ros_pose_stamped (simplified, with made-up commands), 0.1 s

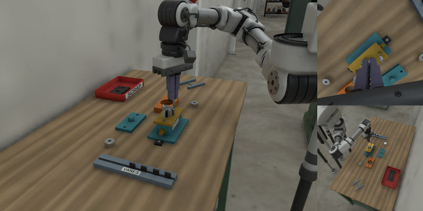R 548 22 1021, 0 1 -100, 48 88 1, 4. Base. Camera 321 667 1316, 35 -83 -43, -92 -38 -2
pose: {position: {x: 0.5478, y: 0.0223, z: 1.0213}, orientation: {x: 0.249, y: 0.968, z: 0.004, w: 0.001}}
gripper: {position: 0.0037}
base: {forward: 0.0000, left: 0.0000, turn_left: 0.000}

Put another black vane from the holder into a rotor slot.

pose: {position: {x: 0.5445, y: 0.0075, z: 0.9963}, orientation: {x: 0.262, y: 0.965, z: 0.000, w: -0.001}}
gripper: {position: 0.0000}
base: {forward: -0.0001, left: 0.0000, turn_left: 0.000}
